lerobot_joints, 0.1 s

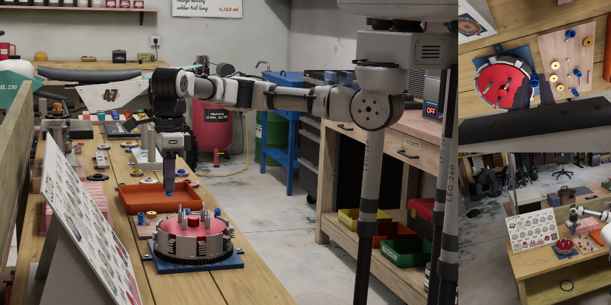R joints 59 89 -80 102 91 -100 -124, 738 -69 134, 0 0 -100, -21 -98 0, 16. Torso joints 675. Base. Camera 1221 1221 511, -43 -88 -22, -90 43 2
{"j1.pos": 58.6, "j2.pos": 89.1, "j3.pos": -80.2, "j4.pos": 102.4, "j5.pos": 91.2, "j6.pos": -99.8, "j7.pos": -123.9, "grip.pos": 15, "t1.pos": 674.6, "forward.pos": 0.0, "left.pos": 0.0, "turn_left.pos": 0.0}

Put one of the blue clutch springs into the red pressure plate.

{"j1.pos": 51.8, "j2.pos": 90.4, "j3.pos": -78.7, "j4.pos": 101.6, "j5.pos": 92.8, "j6.pos": -101.0, "j7.pos": -117.6, "grip.pos": 0, "t1.pos": 674.2, "forward.pos": -0.2, "left.pos": -0.1, "turn_left.pos": 0.0}
